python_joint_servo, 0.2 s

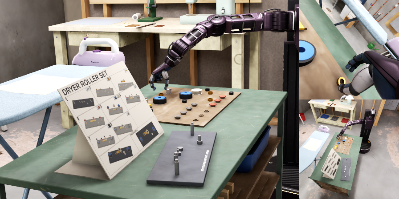R joints 99 73 -124 51 71 -57 75, 419 -683 48, 0 0 -100, 10 -99 0, 38, tips 13 14 104, 20 65 105, 5 65 105, -8 34 56, -18 33 50. Torso joints 536. Base. Camera 2559 -182 609, -93 -24 -27, -24 97 -5
arm.servo_j([1.729, 1.283, -2.163, 0.893, 1.239, -0.992, 1.306])
arm.gripper.move(0.038)
arm.move_thumb(0.013, 0.014, 0.104)
arm.move_index(0.020, 0.065, 0.105)
arm.move_middle(0.005, 0.065, 0.105)
arm.move_ring(-0.008, 0.034, 0.056)
arm.move_little(-0.018, 0.033, 0.050)
torso.move(0.536)
base.move(0.000, 0.000, 0.000)

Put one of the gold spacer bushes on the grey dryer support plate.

arm.servo_j([1.707, 1.283, -2.164, 0.890, 1.243, -0.981, 1.323])
arm.gripper.move(0.039)
arm.move_ring(-0.008, 0.034, 0.055)
arm.move_little(-0.017, 0.032, 0.050)
